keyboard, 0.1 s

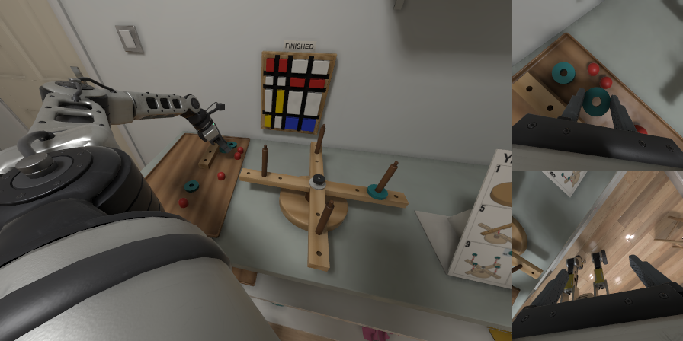R 361 206 -8, 0 100 0, 65 0 -76, 110. L -124 410 616, 46 87 20, 38 1 -92, 45. Base. Head 49 41. Camera 475, 0 66 75, 100 0 0

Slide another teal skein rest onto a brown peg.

L> d1 r11 s21 e4 x10
